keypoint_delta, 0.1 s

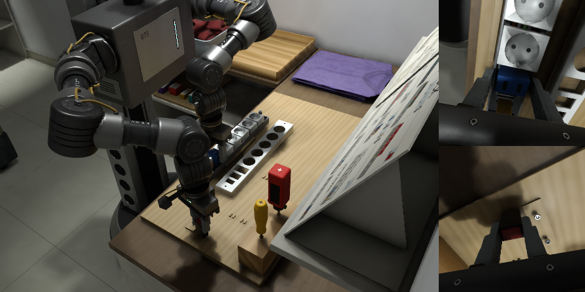R -104 840 695, 0 100 0, -67 0 74, 29. L -71 835 965, 0 100 0, 81 0 -58, 52. Base. Camera 1659, -4 64 77, 100 7 0

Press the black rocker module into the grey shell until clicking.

R500497500481500521519501478 L501496500500500500500500500 B500500500
